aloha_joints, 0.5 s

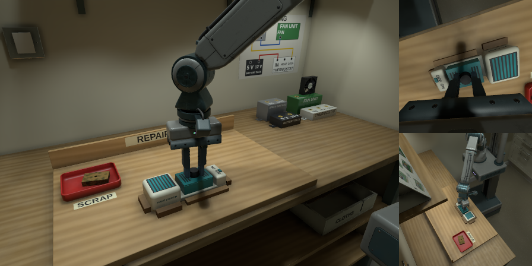R joints -51 43 -3 89 2 47 54, 434 435 75, 1 0 -100, 11 99 0, 23. Torso joints 565. Base. Camera -18 617 387, 84 -36 -41, -40 -92 0
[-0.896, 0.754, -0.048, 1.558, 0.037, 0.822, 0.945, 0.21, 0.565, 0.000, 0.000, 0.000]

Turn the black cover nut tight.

[-1.072, 0.774, -0.316, 1.561, 0.296, 0.845, 1.875, 0.00, 0.565, 0.000, 0.000, -0.001]
